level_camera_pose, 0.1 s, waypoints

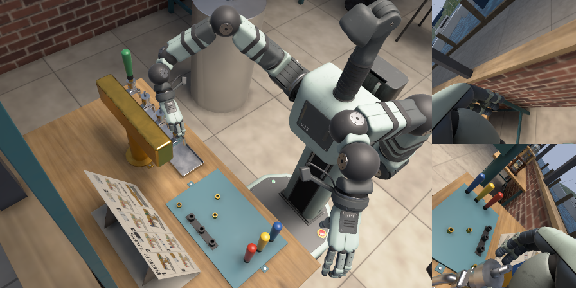R -70 982 755, 4 100 -8, 43 -9 -90, 39, tips 13 14 104, 20 65 105, 5 65 105, -8 34 55. L 270 695 246, -1 100 -1, 8 1 100, 81, tips 13 10 103, 18 -89 104, 3 -89 105, -11 -90 102. Base. Camera 1237, 5 81 58, 100 -7 0
R483746439504600492543491410039t500500500i500500500m500500500r500500500 L568674312499600499508501600081t500500500i500500500m500500500r500500500 B500500500

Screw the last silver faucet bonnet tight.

R482747439507600494569491428024t500505500i500490500m500490500r500500499
